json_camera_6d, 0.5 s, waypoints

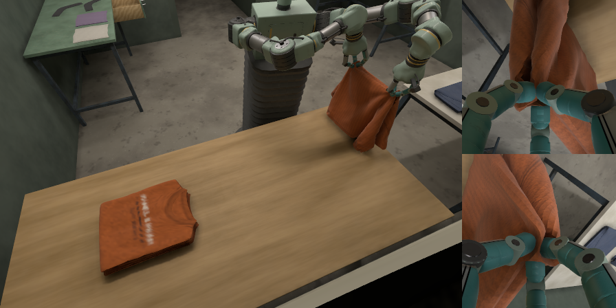R 562 -409 1007, 46 39 80, 81 -55 -19, 4, tips 0 -12 145, 2 4 146, -13 3 143. L 645 -240 875, 18 46 87, -91 41 -2, 2, tips 0 5 145, 6 -7 147, -12 -5 143. Base. Camera 893, -2 -61 -79
{"right": {"position": [0.562, -0.409, 1.007], "rotation": [-0.365, -0.732, 0.575, 0.810, -0.555, -0.193], "gripper": 0.004, "thumb": [0.000, -0.012, 0.145], "index": [0.002, 0.004, 0.146], "middle": [-0.013, 0.003, 0.143]}, "left": {"position": [0.645, -0.240, 0.875], "rotation": [0.365, 0.790, -0.493, -0.913, 0.407, -0.023], "gripper": 0.002, "thumb": [0.000, 0.005, 0.145], "index": [0.006, -0.007, 0.147], "middle": [-0.012, -0.005, 0.143]}, "base": [0.000, 0.000, 0.000]}

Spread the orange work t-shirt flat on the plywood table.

{"right": {"position": [0.517, -0.373, 1.021], "rotation": [-0.364, -0.734, 0.573, 0.797, -0.564, -0.217], "gripper": 0.026, "thumb": [0.000, 0.013, 0.128], "index": [-0.029, -0.017, 0.113], "middle": [0.015, -0.009, 0.121]}, "left": {"position": [0.600, -0.205, 0.889], "rotation": [0.367, 0.789, -0.493, -0.907, 0.421, -0.001], "gripper": 0.029, "thumb": [0.000, -0.019, 0.126], "index": [-0.027, 0.016, 0.113], "middle": [0.014, 0.008, 0.122]}, "base": [0.000, 0.000, 0.000]}
